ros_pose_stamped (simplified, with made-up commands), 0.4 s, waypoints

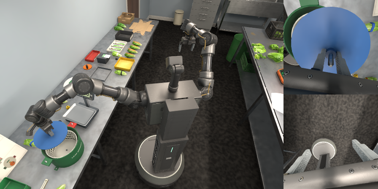R 565 -284 362, 0 0 -100, 0 -100 0, 110. L -68 822 227, 0 0 -100, 68 73 0, 27. Base. Camera -666 340 1146, 67 -12 -73, -16 -99 2
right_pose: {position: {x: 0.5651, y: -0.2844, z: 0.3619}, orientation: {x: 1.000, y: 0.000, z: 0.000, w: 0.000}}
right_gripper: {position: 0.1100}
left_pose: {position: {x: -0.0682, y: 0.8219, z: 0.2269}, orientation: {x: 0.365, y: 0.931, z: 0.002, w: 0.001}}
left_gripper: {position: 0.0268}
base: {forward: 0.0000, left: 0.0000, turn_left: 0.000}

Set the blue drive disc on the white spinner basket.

right_pose: {position: {x: 0.5648, y: -0.2844, z: 0.3622}, orientation: {x: 1.000, y: 0.000, z: 0.000, w: 0.000}}
left_pose: {position: {x: -0.0920, y: 0.7803, z: 0.1691}, orientation: {x: 0.361, y: 0.932, z: 0.002, w: 0.001}}
left_gripper: {position: 0.0000}
base: {forward: 0.0001, left: 0.0000, turn_left: 0.000}
